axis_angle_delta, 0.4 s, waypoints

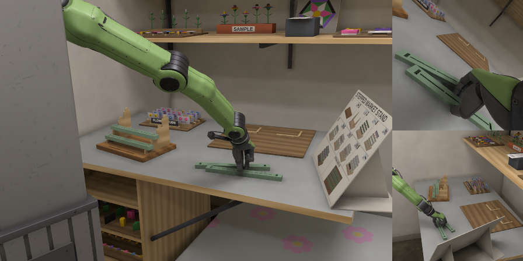R -33 -743 20, -6 -3 -100, 45 -89 0, 22, tips 15 28 124, 24 65 125, 6 65 125, -10 38 61. Base. Camera -862 192 559, 72 -63 -30, -67 -75 -3

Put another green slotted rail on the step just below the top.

position: 0.1 0.0 3.8; gripper: 0.8; thumb: 0.1 0.7 -0.2; index: 0.0 -0.3 -0.1; middle: -0.1 -0.4 -0.1; ring: 0.0 0.1 0.0
base: 0.0 0.0 0.0
